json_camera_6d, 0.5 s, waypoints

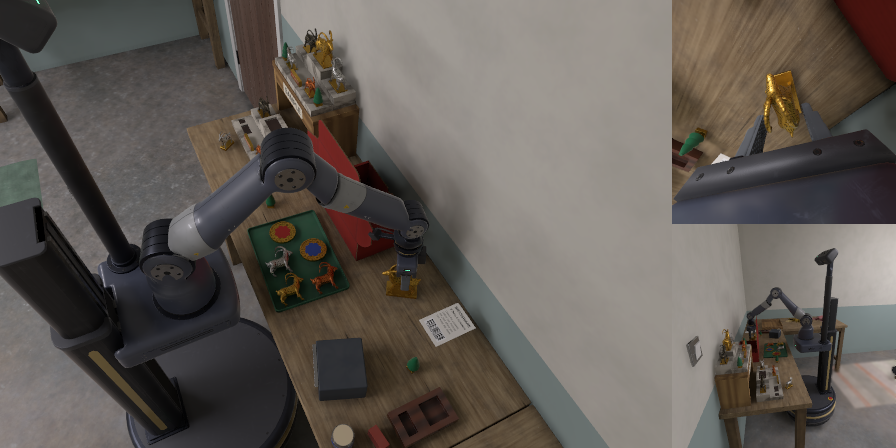R 180 136 1253, 6 66 75, 12 -75 65, 52. Base. Camera 1147, 2 -61 -79
{"arm": {"position": [0.180, 0.136, 1.253], "rotation": [-0.991, -0.053, 0.121, 0.120, -0.754, 0.646], "gripper": 0.052}, "base": [0.000, 0.000, 0.000]}

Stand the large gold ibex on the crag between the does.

{"arm": {"position": [0.179, 0.147, 1.267], "rotation": [-0.991, -0.053, 0.123, 0.120, -0.754, 0.646], "gripper": 0.052}, "base": [0.000, 0.000, 0.000]}
